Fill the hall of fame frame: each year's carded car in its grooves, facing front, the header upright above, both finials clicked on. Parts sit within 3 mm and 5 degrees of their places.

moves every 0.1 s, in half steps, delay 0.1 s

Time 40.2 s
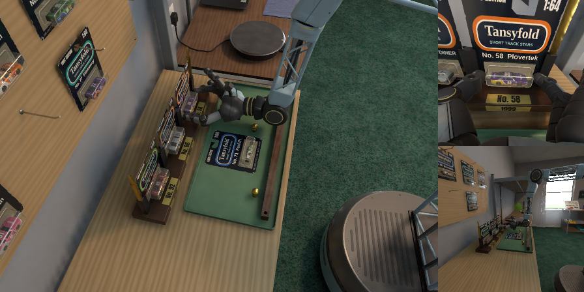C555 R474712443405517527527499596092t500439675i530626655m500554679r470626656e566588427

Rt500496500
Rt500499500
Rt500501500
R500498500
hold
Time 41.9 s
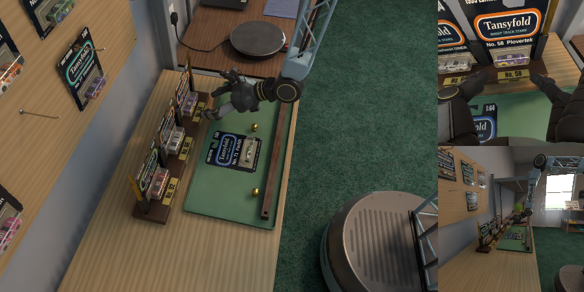C555 R490706437420555523537516592077t500446676i530625656m500547678r470625656e573559428

R552486468461526469500t500509500m500488500
R553486466461528469500t500511500m500495500e521430478
R553486464463530468500t500512500m500495500e514434465
R555488463465532470500t500503500m500499500
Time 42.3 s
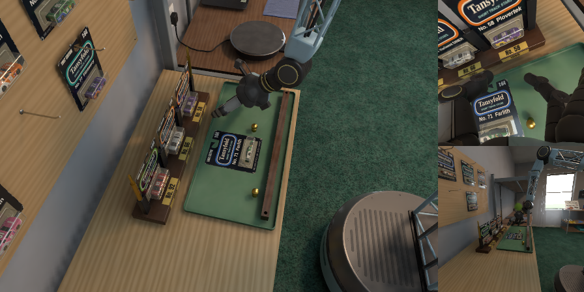C555 R503704429440579517561530573055t500457676i530625656m500536678r470625656e580540425

R556490463467536469500t500503499i500497502m500491498r500497502
R558492460469538469500t500501500i500499500m500499500r500499500
R559494458471538468500t500505500
R559498458476538469500i500502499m500502501r500502499
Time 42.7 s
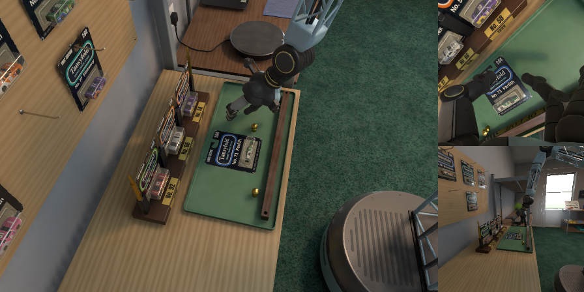C555 R514702422459591511581530550048t500460676i530623658m500531677r470623658e580532418

R556502461480540470500t500501500
R554506459482538472500t500505499i500498502m500490498r500498502
R552510460482540472500t500502500i500499501m500500501r500499501
R556514461484542471500m500502500e460510384
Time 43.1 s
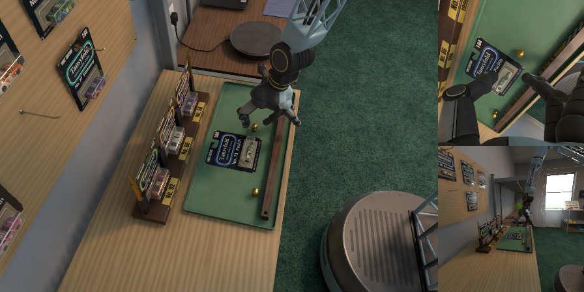C555 R528704412483599504597516517040t500464675i530624658m500528677r470623658e573526394

R554522461488542470500m500505501e456524385
R550528462493542471500e456538392
R538530472496540476500
R526530481498534486500
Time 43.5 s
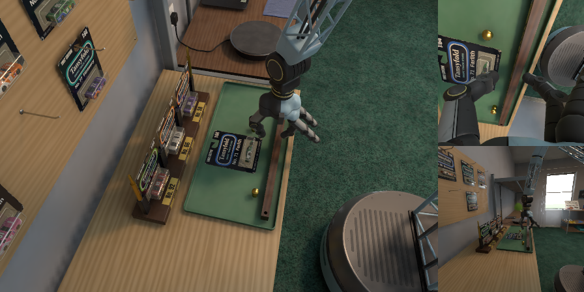C555 R538708405501600500599499490045t500465676i530625657m500533678r470625657e567530378

R516522490499520496500
R507510496500508500500
hold
hold
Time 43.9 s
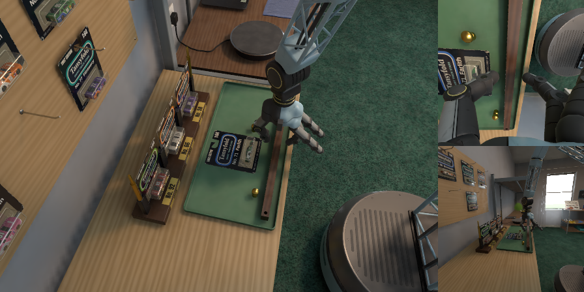C555 R541712403504600499597496477045t500465676i530625657m500533678r470625657e564535373

R502516499t500502500m500498500
R502530501t500505500m500495500
R502536500
R500530498t500505500m500495500
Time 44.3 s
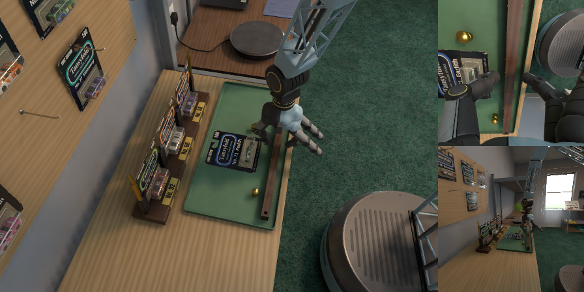C555 R541716403505600499597495477039t500467676i530625657m500530678r470625657e562537373

R502520500500500500500t500504500m500495500
R500512502t500504500m500495500
R500504500t500504500m500495500
Rt500504500m500495500
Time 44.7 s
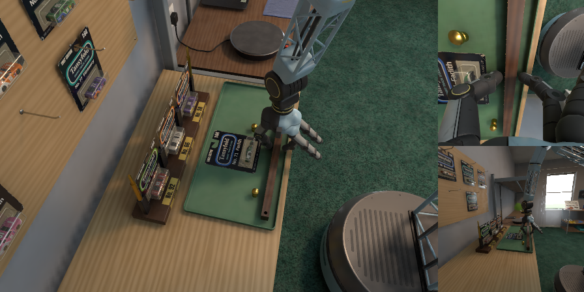C555 R541720403505600499597495477029t500472676i530625657m500524678r470625657e561541375

Rt500504500m500495500
Rt500504500m500495500
Rt500504500m500495500
Rt500499500m500499500
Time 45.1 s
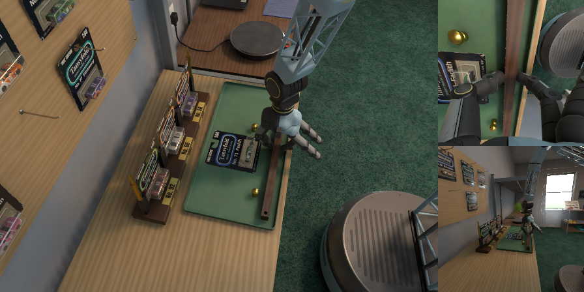C555 R541720403505600499597495477019t500476676i530625657m500519679r470625657e561541375

Rt500509497i500498502m500485494r500498502
R498496500t500519492i500495505m500470485r500495505
R488476501t500528487i500492507m500460477r500491507
R473450501i500492507m500462478r500492507
R452426498t500527488i500492506m500461478r500492506
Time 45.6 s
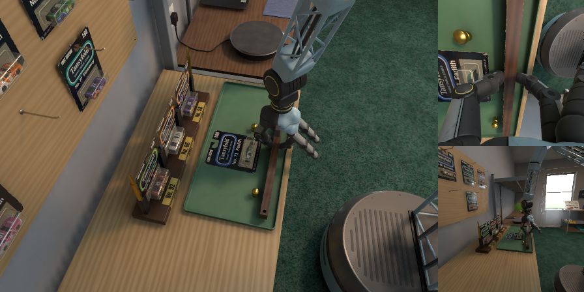C555 R539717403504600499597495477015t500478675i530619662m500516677r470618663e561540374

R431414497i500492506r500492506
R415408499i500493505r500492505
R411412500i500493505r500492505e514478451
R407414499500498500500r500493504e511484462
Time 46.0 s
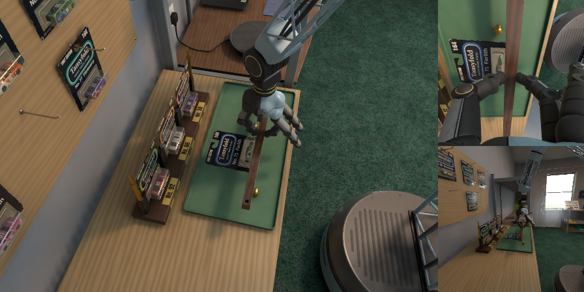C555 R522697403505600499597495477015t500478675i530609669m500517677r470607670e565531359

R407416499i500498501r500493504e507492469
R405418500e504496476
R405420502r500495503e500502485
R403422502502498500500i500497501r500496502e496508493
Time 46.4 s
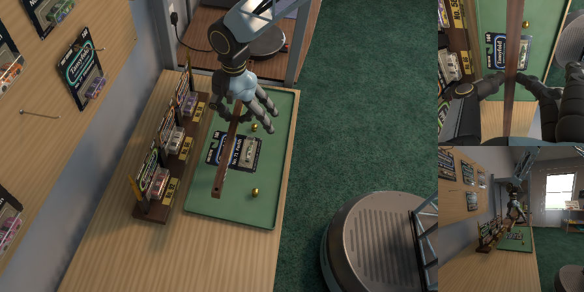C555 R504681403505600498597495477015t500478675i530606671m500517677r470601674e566530355

R401424501e491514498
R399426501i500495503e487520505
R400428503499498502500i500494503r500498500e484526510
R400434503e480536518
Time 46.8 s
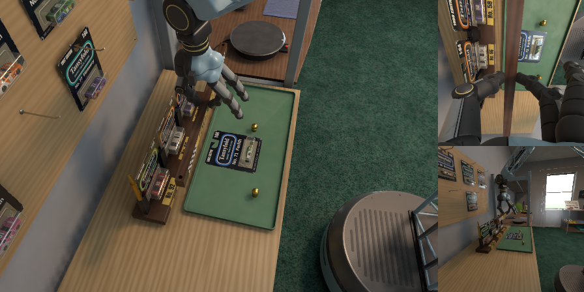C555 R480663403505600499598495479015t500478675i530601674m500517677r470597675e563535355

R405446502500498502500r500497501
R424478501500496502500i500497501
R449508501
R473516501i500497501
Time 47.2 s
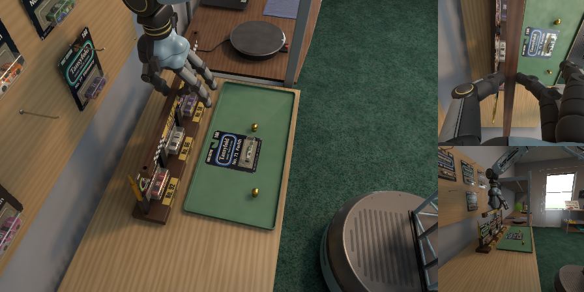C555 R465657403505600499598495481015t500478675i530597675m500517677r470595676e559543358

hold
hold
hold
hold
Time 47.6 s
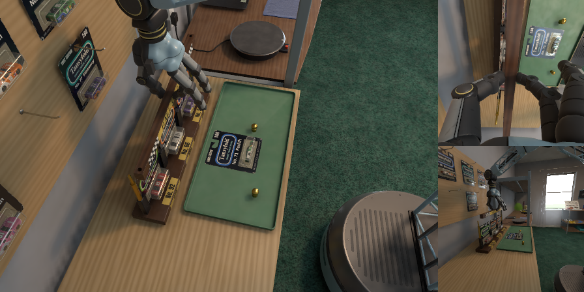C555 R463658403505600499598495481015t500478675i530595676m500517677r470594676e558547359

hold
R493498506500502498500
R482500511499504496500
R474506513
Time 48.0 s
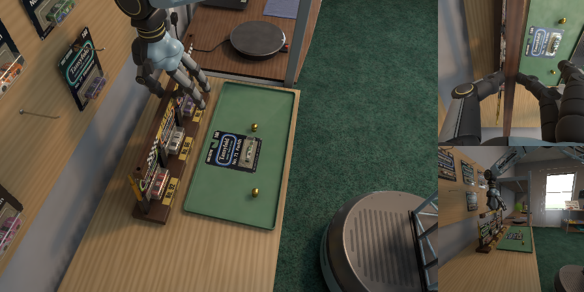C555 R462658404506600499598494480015t500478675i530595676m500517677r470594676e557547360

R473508509
R480506503500504500500
R486508503500506500500
hold
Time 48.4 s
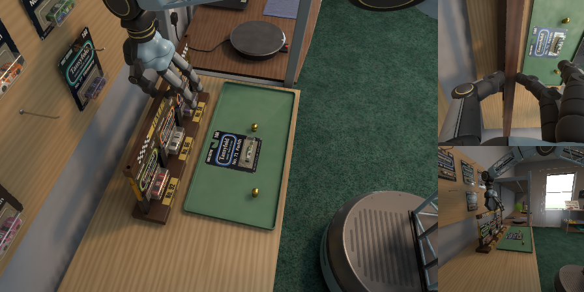C555 R457660405507600498597493477015t500478675i530595676m500517677r470594676e554556365

hold
hold
R500498498
hold
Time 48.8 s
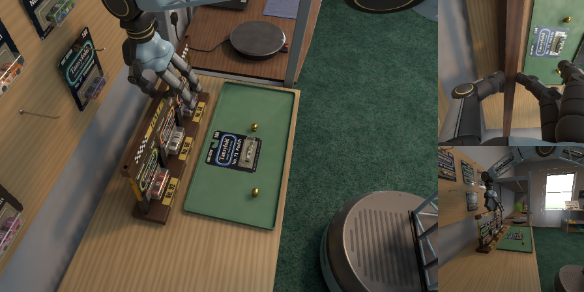C555 R457660406507600498597493476015t500478675i530595676m500517677r470594676e554557365

R500502500
R500504500
R500508500
R500512500
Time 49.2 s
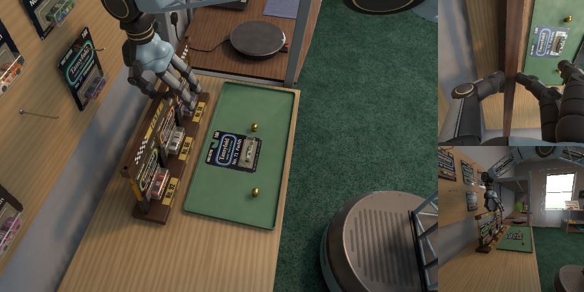C555 R456661405507600498597493476015t500478675i530595676m500517677r470594676e554557365

R500514500
R500514500
R500510500
hold
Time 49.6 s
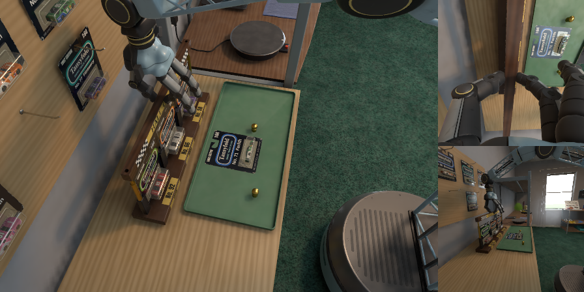C555 R456665405507600498597493476015t500478675i530595676m500517677r470594676e553559365

hold
hold
R500508500
R500520500
R500528500
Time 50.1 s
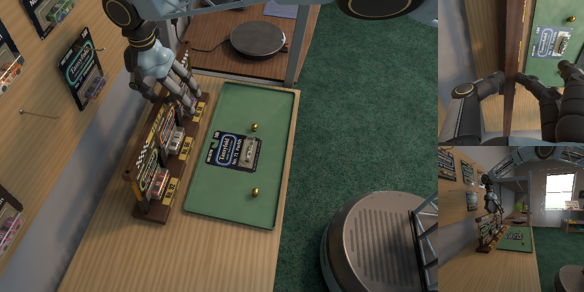C555 R456666405507600498597493476015t500478675i530595676m500517677r470594676e553559365

R500528500
R502520500
R502512500
hold
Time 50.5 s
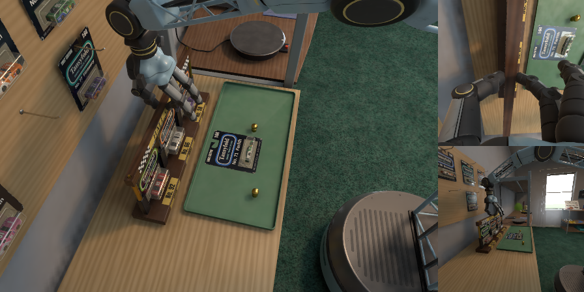C555 R456672406507600498597493476015t500478675i530595676m500517677r470594676e552563365

hold
hold
R500502500t500513495m500479491
R500504500t500499500m500499500
Rm500501500
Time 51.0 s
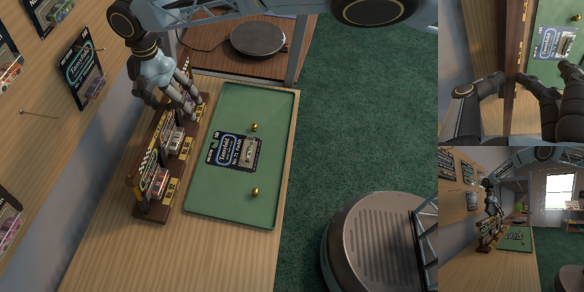C555 R456672405507600498597493476016t500478675i530595676m500517678r470594676e552563365

hold
Rt500499500
Rm500500499
Rt500495500i500502499m500504500r500502499
Rt500490500i500515492m500512500r500515492
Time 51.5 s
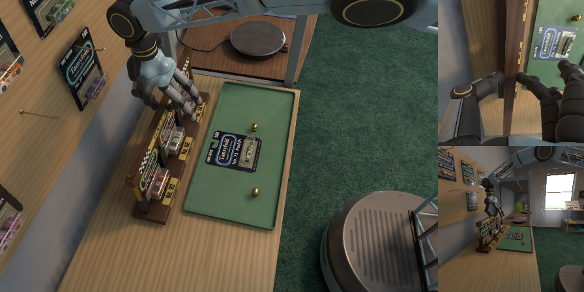C555 R456673405507600498597493476020t500476675i530595676m500519678r470594676e552563365

Rt500489500i500517491m500512500r500517491
R502486501502498500500t500497500i500516490m500504500r500517490
R505460505504494501500t500497500i500515489m500502500r500515489
R521444511507488502500t500497500i500513490m500503500r500513490
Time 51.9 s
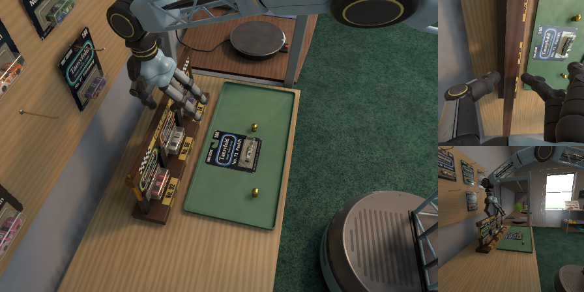C555 R457672406507600499597493477040t500467675i530610668m500530678r470610668e552563365

R547444523511482503500i500509493r500510492
R571464527514478505500t500499500i500506496
R585490524516476504500
R593520517519474503500
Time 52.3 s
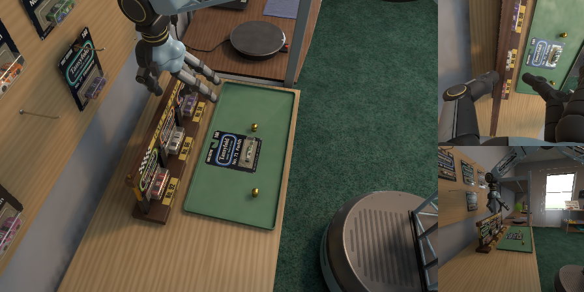C555 R465662410503600506599498489044t500465675i530623658m500532678r470623658e558546359

R599544514521474501500r500501499
R603562507519474501500
R603574507518476499500
R600584505518478499500
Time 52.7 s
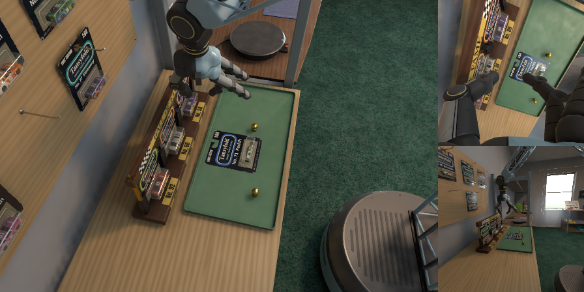C555 R485670413498598519600501508044t500465675i530625657m500533678r470624657e565533349

R594590505516480498500
R591592508514482498500
R588594512514484498500
R583596516512486499500
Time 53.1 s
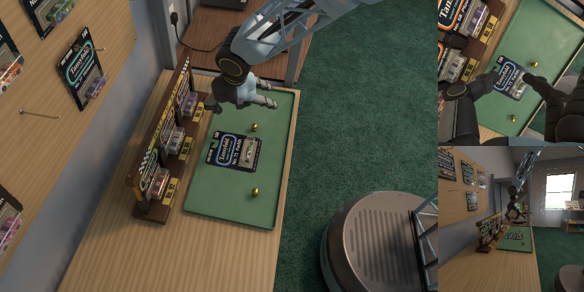C555 R508691415494595531597498525044t500465675i530625657m500533678r470625657e564536344

R578598515512486497500
R565586518510488498500
R545568515510490499500
R526544512506492500500
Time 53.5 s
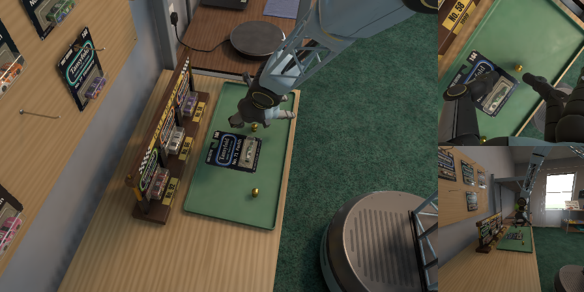C555 R523710419492592538594495534044t500465675i530625657m500533678r470625657e559547345

hold
R502502501
R500498500
hold
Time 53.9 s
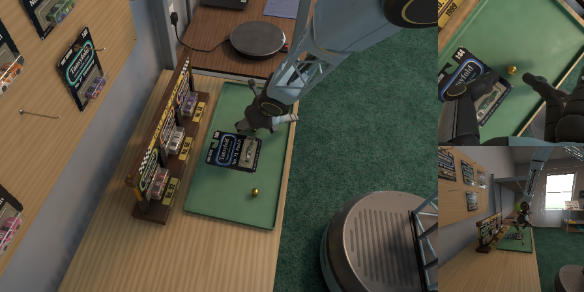C555 R525714420490591539593494536044t500465675i530625657m500533678r470625657e558548345

hold
hold
R500514508t500502500m500497500
R500528516t500504500m500496500
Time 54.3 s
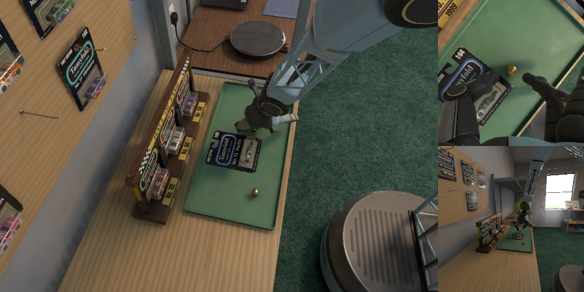C555 R525714420490591539593494536044t500465675i530625657m500533678r470625657e558548345

R501532518m500496500
R499526513t500504500m500496500
R500516508t500504500m500496500
R499510504m500496500
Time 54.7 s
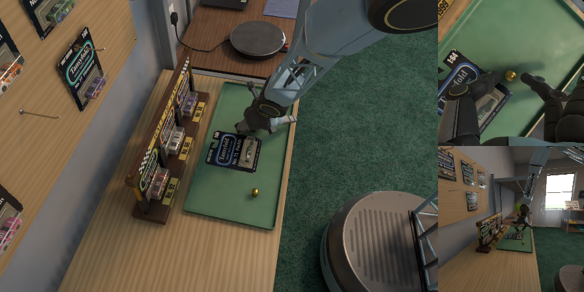C555 R525719423491591539593494536036t500469675i530625657m500528678r470625657e556553349

Rt500503501m500496501
R500502500t500503501m500496501
Rt500504500m500495500
Rt500505500m500494500
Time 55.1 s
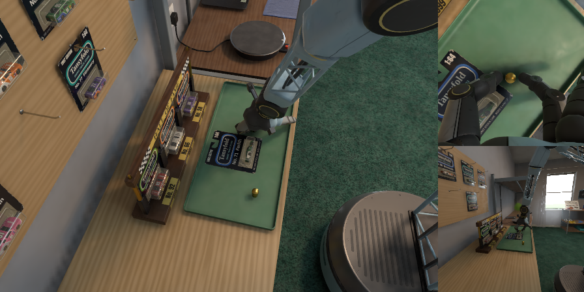C555 R525721423490591539593494536028t500472676i530625657m500524679r470625657e555554350

Rt500505500m500494500
Rt500505500m500494500
Rt500505500m500494499
R500498500t500505498i500499501m500490496r500499501
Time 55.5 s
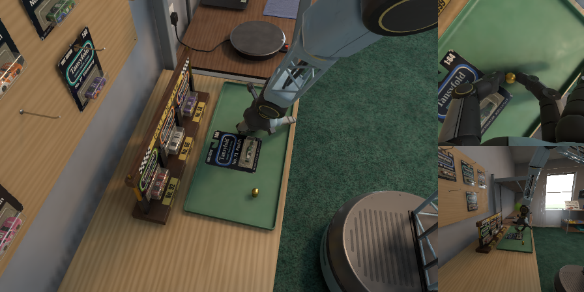C555 R525721423490591539593494536018t500477676i530625657m500518679r470625657e555555350

Rt500517492i500495504m500472486r500495505
R498494500t500528486i500493506m500457474r500493506
R491474506501492498500t500531484i500493506m500454471r500493506
R479448516501484496500i500492506r500492506
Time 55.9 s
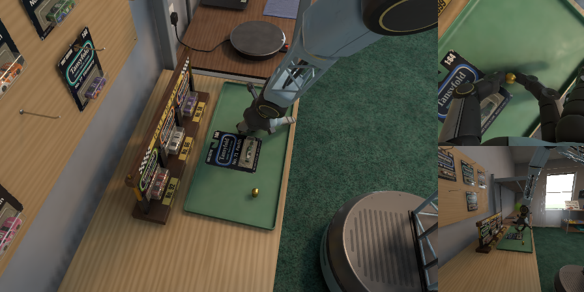C555 R525721423490591539593494536014t500479675i530621661m500516678r470621660e555554350

R462424528499478496500i500492506r500492506
R448408540499474494500i500492506m500454471r500492506
R440402548499470494500t500529486i500492505r500492505
R436400548499468494500i500492505r500492505e534428570
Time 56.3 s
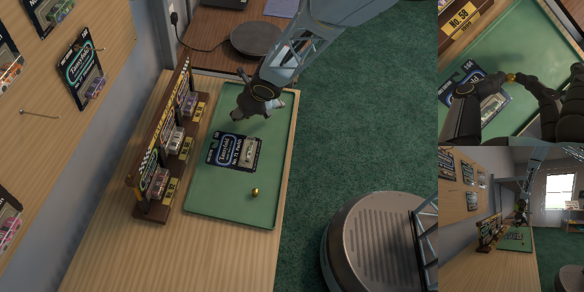C555 R517706429488592538586491550013t500480675i530612667m500516678r470612667e560543355

R436402549499468496500i500495503r500493504e537434573
R435402552499468496500i500494503r500493504e537442573
R432404550501466496500e538448575
R431404553501462496500r500495502e539454581
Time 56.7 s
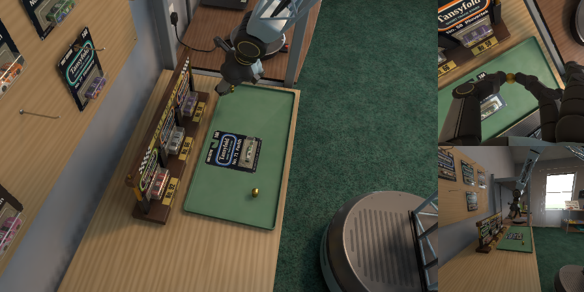C555 R503685439483593534572488569013t500480675i530604672m500516678r470603673e567529369

R432408555500460498500i500496502
R432412557500458500500i500496502r500497501
R428422558499460504500r500496501e534486590
R426440558496464507500e523502583
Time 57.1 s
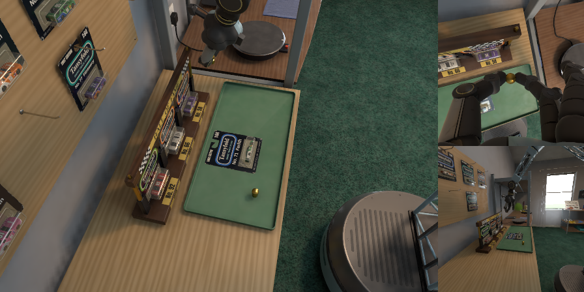C555 R489665450476593529548486586013t500480675i530598675m500516678r470598675e575521387

R438476547492476510500e515518581
R457508532491488513500i500498500e511524574
R479516514492496510500e508518547
Re505506519
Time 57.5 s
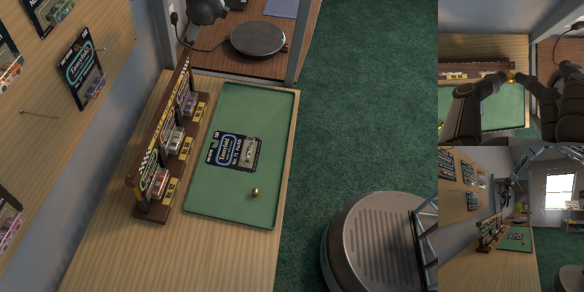C555 R475659460466592520532491594013t500480675i530596676m500516678r470594676e579523403

R499502496
R500502498500500502500
hold
R502500500
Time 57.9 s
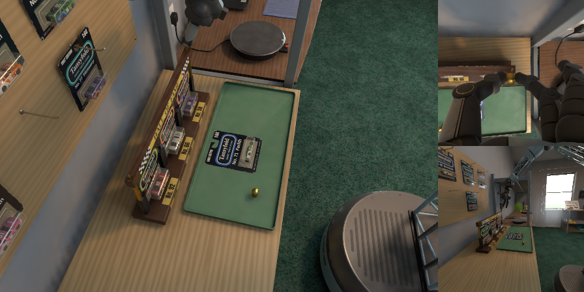C555 R474659461464591518531494595013t500480675i530595676m500516678r470594676e579524405

R500498500
R489504507
R479510514
R483516513
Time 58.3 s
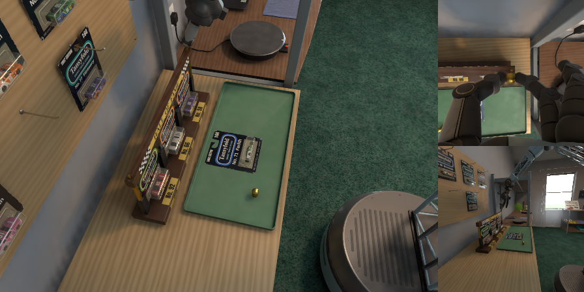C555 R474660461463591518531494595013t500480675i530595676m500516678r470594676e579525406

R493518506
R500516500
R500516500
R498520500
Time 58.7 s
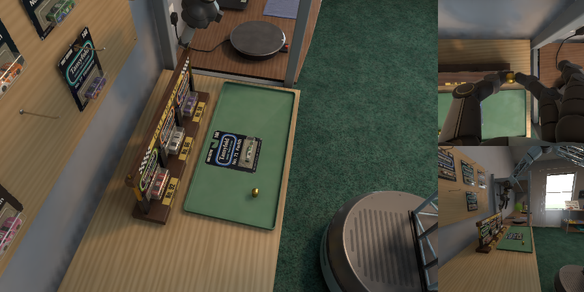C555 R471663463463591518531494595013t500480675i530595676m500516678r470594676e577529407

R498520500
R498520500
R498522500
R496530501
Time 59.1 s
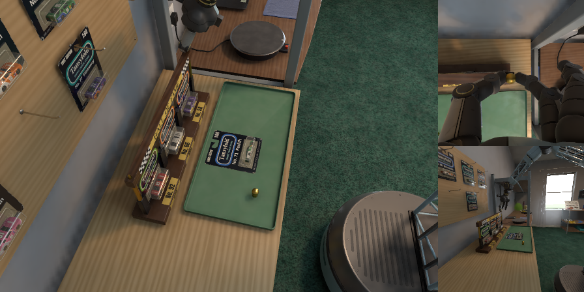C555 R471666463463591519531493595013t500480674i530595676m500516678r470594676e575531408

R494534501
R494534501
hold
hold
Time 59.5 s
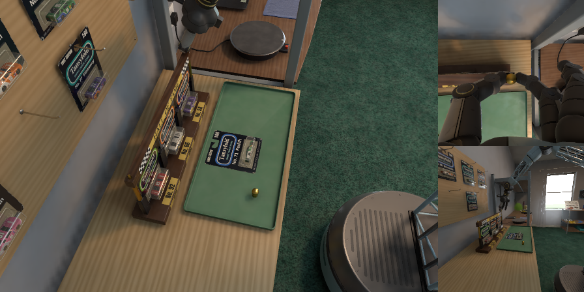C555 R471667463462591519532493595012t500481674i530595676m500517677r470594676e575532408

hold
hold
R497532503
R497534503
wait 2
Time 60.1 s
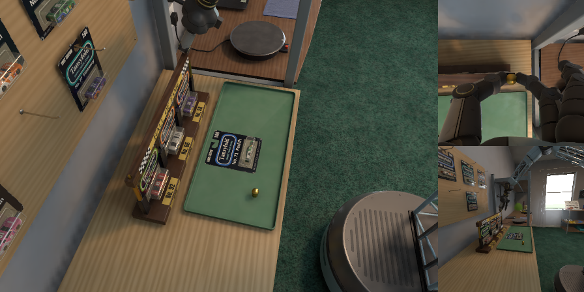C555 R471667463462591519532494595011t500482673i530595676m500516677r470594676e575532408

R498522500
R502508500
R504498499
R505490497
R503490497
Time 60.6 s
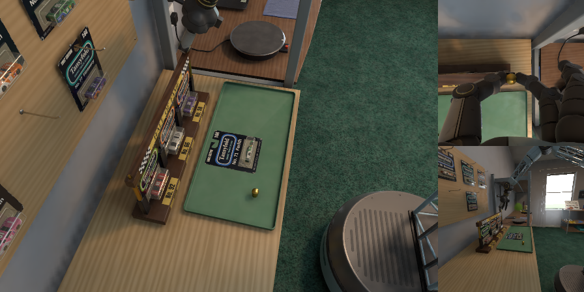C555 R471667463463591518532494595012t500481674i530595676m500516678r470594676e576531407

R503490497
hold
hold
R500496500t500522490m500464480
R498502500t500508497m500487495
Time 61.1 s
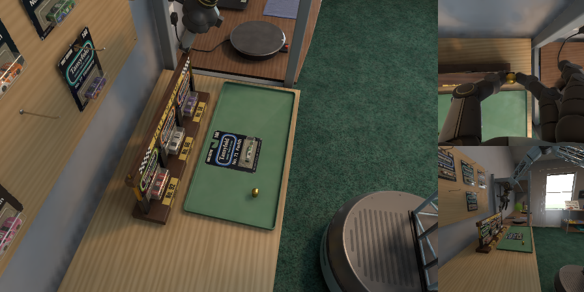C555 R471667463463591518532494595012t500481674i530595676m500516678r470594676e576531407

Rt500499500m500500501
Rm500501500
Rt500499500
R500502500t500499500m500500499
Rt500496500i500504498m500502499r500504498
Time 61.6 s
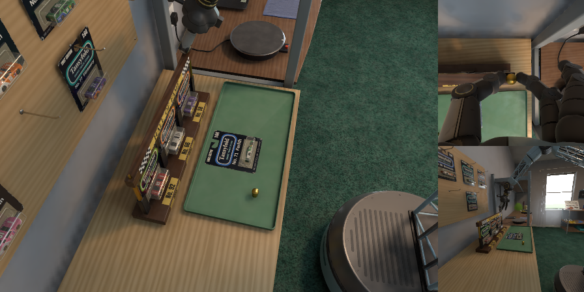C555 R471667463463591518531494595017t500479674i530595676m500519678r470594676e575531407

Rt500491501i500512494m500508500r500512494
R500502500t500485501i500520489m500513499r500516491
Rt500483501i500517490m500510500r500520488
Rt500484501i500514490m500505500
